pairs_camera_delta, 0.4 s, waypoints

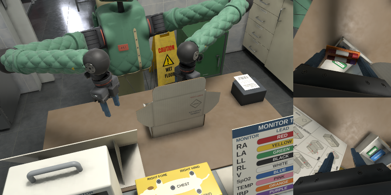R -133 42 901, 16 77 62, 44 -61 65, 55. L 184 -30 1080, 9 74 67, 64 47 -60, 99. Base. Camera 832, -8 -74 -67

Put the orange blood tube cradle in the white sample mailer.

R: position x=+0 y=-1 z=+0 | L: position x=-128 y=+81 z=-43 rotation rx=+1.9 ry=+19.6 rz=+17.5 grip=-11 | base forward=+0 left=+0 turn_left=+0.0
